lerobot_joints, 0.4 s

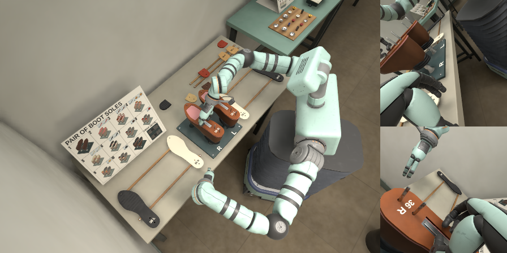R joints 110 27 -57 80 105 -84 41, 568 128 174, -4 2 -100, 51 86 0, 8, tips 14 24 91, 15 53 92, 6 36 61. L joints 45 85 -15 92 155 -106 -38, 500 376 76, 0 0 -100, 0 100 0, 63, tips 13 -1 105, 18 -77 105, 3 -77 105. Torso joints 100. Base. Camera 513 680 1158, 11 -46 -88, -98 -22 -1
{"right_j1.pos": 109.7, "right_j2.pos": 27.2, "right_j3.pos": -57.0, "right_j4.pos": 79.5, "right_j5.pos": 104.9, "right_j6.pos": -84.0, "right_j7.pos": 41.4, "right_grip.pos": 10, "right_thumb_x.pos": 14.3, "right_thumb_y.pos": 24.3, "right_thumb_z.pos": 90.6, "right_index_x.pos": 14.7, "right_index_y.pos": 53.2, "right_index_z.pos": 91.6, "right_middle_x.pos": 5.5, "right_middle_y.pos": 36.3, "right_middle_z.pos": 61.2, "left_j1.pos": 44.8, "left_j2.pos": 85.1, "left_j3.pos": -14.9, "left_j4.pos": 91.8, "left_j5.pos": 154.9, "left_j6.pos": -106.1, "left_j7.pos": -38.5, "left_grip.pos": 78, "left_thumb_x.pos": 12.5, "left_thumb_y.pos": -1.4, "left_thumb_z.pos": 104.5, "left_index_x.pos": 17.9, "left_index_y.pos": -77.2, "left_index_z.pos": 105.3, "left_middle_x.pos": 3.4, "left_middle_y.pos": -77.2, "left_middle_z.pos": 105.4, "t1.pos": 100.1, "forward.pos": 0.0, "left.pos": 0.0, "turn_left.pos": 0.0}

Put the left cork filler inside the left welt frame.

{"right_j1.pos": 112.1, "right_j2.pos": 27.2, "right_j3.pos": -56.2, "right_j4.pos": 77.6, "right_j5.pos": 107.6, "right_j6.pos": -85.9, "right_j7.pos": 41.3, "right_grip.pos": 8, "right_thumb_x.pos": 14.0, "right_thumb_y.pos": 24.9, "right_thumb_z.pos": 90.6, "right_index_x.pos": 15.3, "right_index_y.pos": 52.9, "right_index_z.pos": 91.8, "right_middle_x.pos": 5.5, "right_middle_y.pos": 36.3, "right_middle_z.pos": 62.2, "left_j1.pos": 44.9, "left_j2.pos": 85.0, "left_j3.pos": -14.9, "left_j4.pos": 91.8, "left_j5.pos": 154.9, "left_j6.pos": -106.1, "left_j7.pos": -38.5, "left_grip.pos": 79, "left_thumb_x.pos": 12.6, "left_thumb_y.pos": -0.9, "left_thumb_z.pos": 104.5, "left_index_x.pos": 17.9, "left_index_y.pos": -77.4, "left_index_z.pos": 105.3, "left_middle_x.pos": 3.4, "left_middle_y.pos": -77.0, "left_middle_z.pos": 105.4, "t1.pos": 100.1, "forward.pos": 0.0, "left.pos": -0.1, "turn_left.pos": 0.0}
